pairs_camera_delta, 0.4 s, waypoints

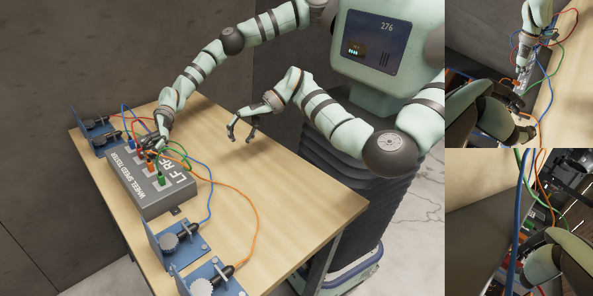R -225 8 769, -73 62 -29, 62 42 -66, 11, tips 11 29 103, 17 52 106, 7 52 105. L 50 -28 757, -25 90 35, 96 17 24, 30, tips 12 -18 104, 18 -61 105, 3 -61 106. Base. Camera 546, -3 -79 -61

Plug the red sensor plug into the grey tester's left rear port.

R: position x=-4 y=+12 z=+12 rotation rx=+1.3 ry=+0.5 rz=+0.2 grip=-11 thumb thumb_x=+9 thumb_y=+40 thumb_z=-26 index index_x=-2 index_y=-33 index_z=-19 middle middle_x=-2 middle_y=-17 middle_z=-8 | L: position x=-4 y=+1 z=+1 rotation rx=+0.0 ry=+0.1 rz=-0.2 grip=+1 thumb thumb_x=+0 thumb_y=+0 thumb_z=+0 index index_x=+0 index_y=+0 index_z=+0 middle middle_x=-1 middle_y=+0 middle_z=+0 | base forward=+0 left=+0 turn_left=+0.0
